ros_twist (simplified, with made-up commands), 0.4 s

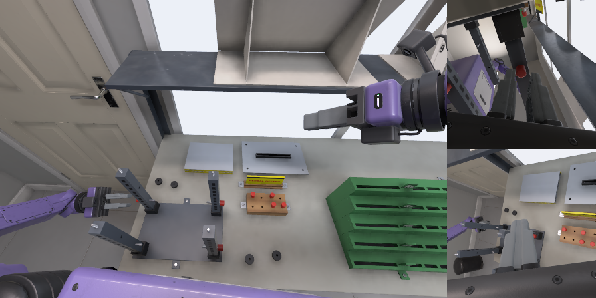R 382 -131 425, 43 61 -67, 37 -79 -48, 0. L 323 355 81, 11 -99 8, 91 13 40, 18. Base. Head 6 52. Camera 125 8 649, 62 6 -78, 10 -99 0

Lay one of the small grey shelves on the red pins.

right_twist: {linear: {x: 0.031, y: 0.017, z: -0.069}, angular: {x: 0.21, y: 0.46, z: -0.51}}
right_gripper: {position: 0.000}
left_twist: {linear: {x: 0.102, y: -0.021, z: -0.007}, angular: {x: 0.15, y: 0.66, z: 0.27}}
left_gripper: {position: 0.018}
cmd_vel: {linear: {x: 0.000, y: 0.000}, angular: {z: 0.000}}
head: {pan: 0.00, tilt: 0.00}
